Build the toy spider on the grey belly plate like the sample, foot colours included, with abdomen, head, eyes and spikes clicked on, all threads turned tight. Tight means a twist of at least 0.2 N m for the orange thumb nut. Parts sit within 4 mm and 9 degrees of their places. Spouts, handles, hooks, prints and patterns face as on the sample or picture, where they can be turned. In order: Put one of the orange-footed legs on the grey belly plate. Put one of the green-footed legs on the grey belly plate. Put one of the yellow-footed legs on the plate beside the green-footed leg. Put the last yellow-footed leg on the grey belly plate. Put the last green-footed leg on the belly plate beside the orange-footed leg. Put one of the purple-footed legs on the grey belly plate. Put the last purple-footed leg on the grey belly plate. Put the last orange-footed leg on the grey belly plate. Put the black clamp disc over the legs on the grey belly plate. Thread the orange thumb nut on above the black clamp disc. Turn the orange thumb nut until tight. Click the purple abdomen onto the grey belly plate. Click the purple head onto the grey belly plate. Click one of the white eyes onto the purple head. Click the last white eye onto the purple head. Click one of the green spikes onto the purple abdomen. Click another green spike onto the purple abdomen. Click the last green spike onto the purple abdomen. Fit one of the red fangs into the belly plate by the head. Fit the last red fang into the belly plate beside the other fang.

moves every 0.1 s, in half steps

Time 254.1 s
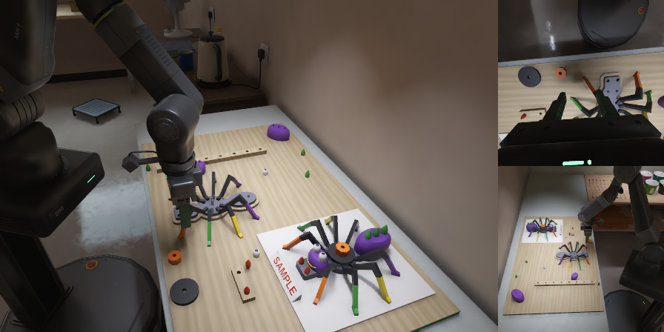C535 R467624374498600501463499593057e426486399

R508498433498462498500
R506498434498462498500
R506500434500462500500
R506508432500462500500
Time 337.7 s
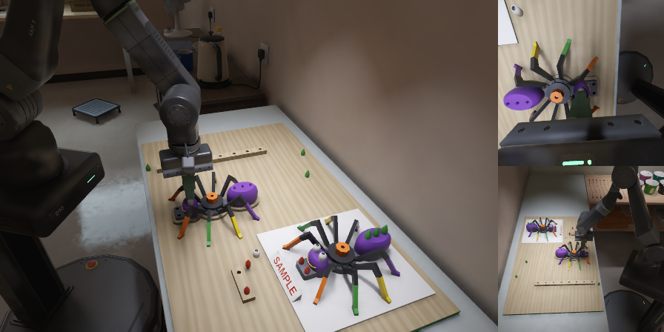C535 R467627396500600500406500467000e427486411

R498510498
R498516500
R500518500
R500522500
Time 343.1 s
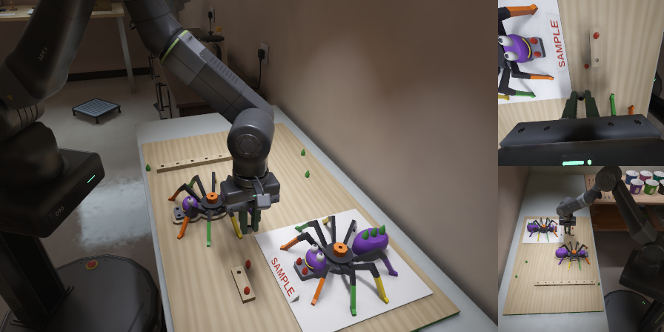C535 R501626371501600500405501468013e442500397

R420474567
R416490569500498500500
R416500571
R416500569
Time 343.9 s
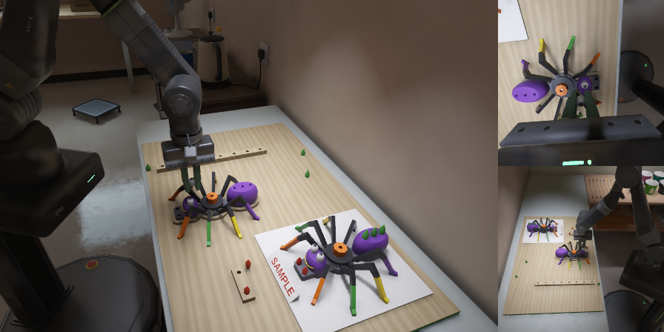C535 R467623399501600500406501467014e423484413

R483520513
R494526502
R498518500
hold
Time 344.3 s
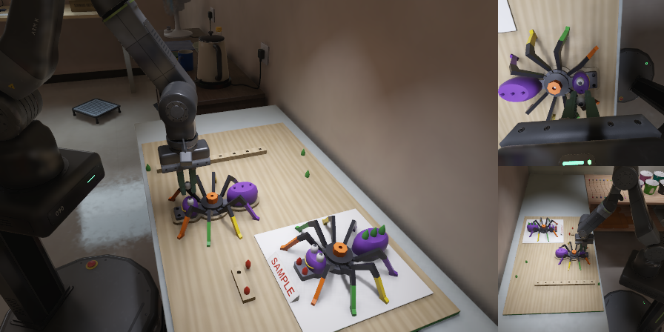C535 R465628401500600500406500467014e426486414

hold
hold
R500502500
R500506500
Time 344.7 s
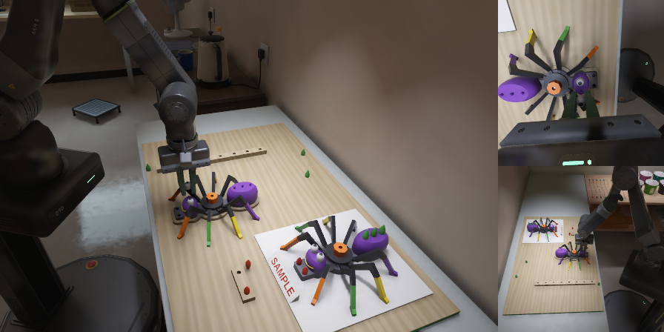C535 R465628401501600500406501467014e426486414

R498510498
R498510498
R498508500
R498506500
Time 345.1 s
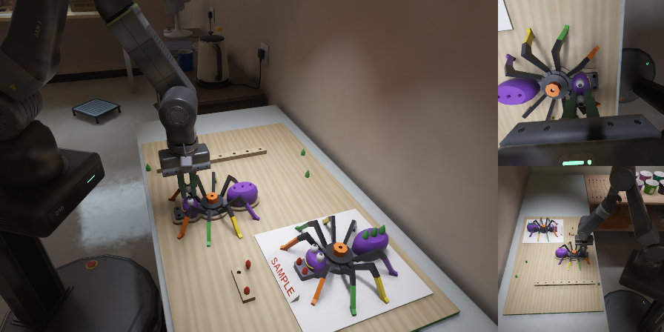C535 R465631401501600500406501467014e428488414

hold
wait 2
R498500500
R498502500500500500510
R498502500500500500508
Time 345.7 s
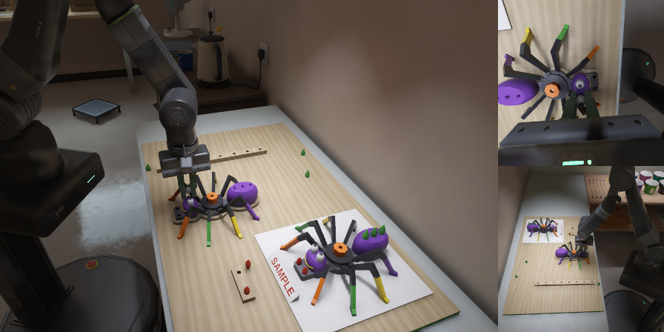C535 R465631401500600500406500467014e429488415

hold
hold
hold
hold
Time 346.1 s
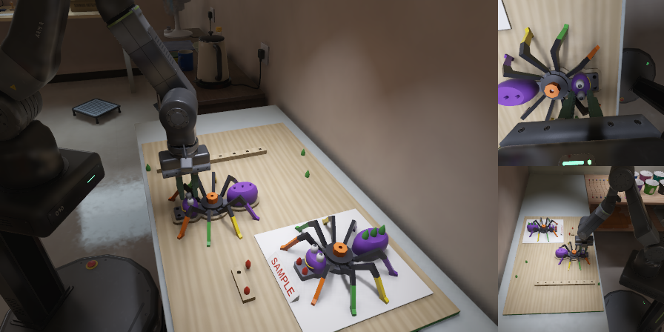C535 R465632401500600500406500467022e429488415

R498498500
R498490500
R498482500
R498480500
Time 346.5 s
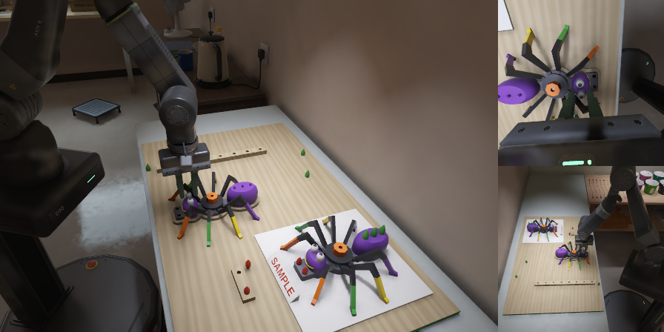C535 R465630401501600500406501467022e428487414

R498482500
R500488500
hold
hold
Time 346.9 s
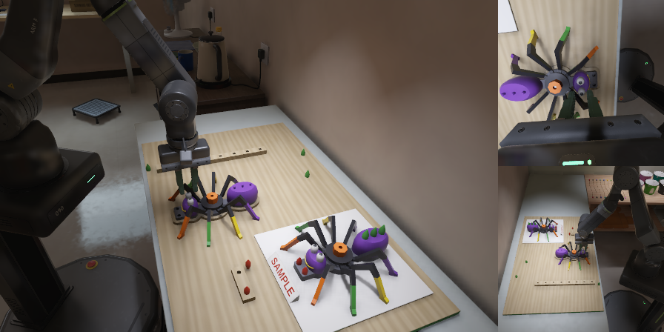C535 R465627401501600500406501467022e425486414

R498500498500500500478
hold
hold
hold
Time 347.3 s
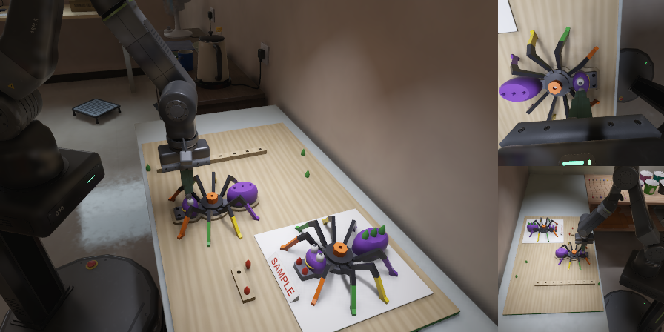C535 R465627401500600500406500467000e426486414

hold
R498506500
R498512500
R498516500
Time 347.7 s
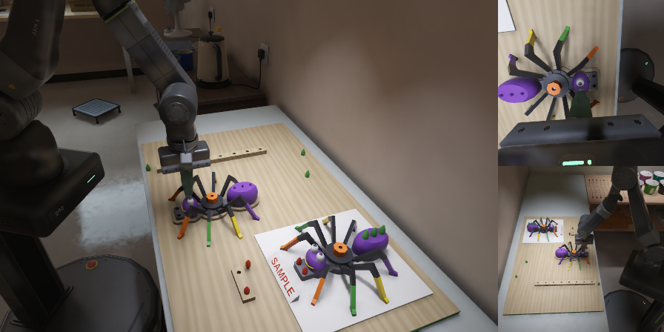C535 R465629401500600500406500467000e427487414

R498520500
R498526500
R498532500
hold
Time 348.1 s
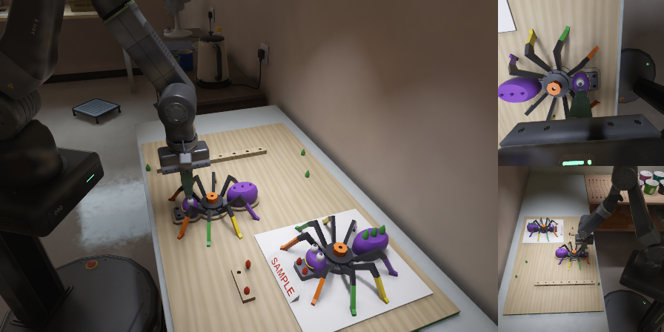C535 R465629401501600500406501466000e427487414

hold
R498516500
R498498500
R498480500
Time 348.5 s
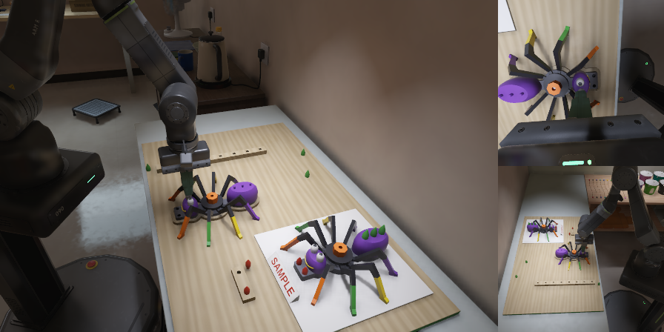C535 R465628401500600500406500467000e427487414

R502468502
R517476509500506498500
R535490518500514500500
R560498531500524500500
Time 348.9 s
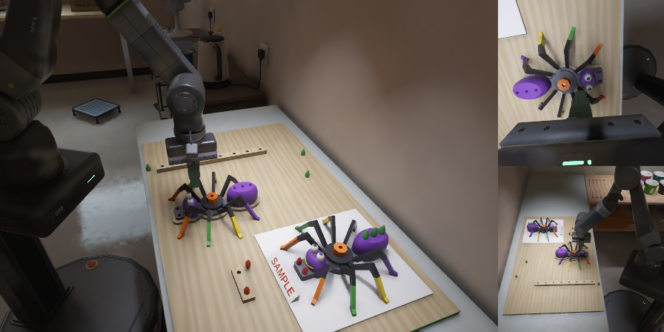C535 R469624403501600500404501471000e424485415

R582500541500530500527
R593500545502534500500
R597498547502536500500
R595498547500536500500
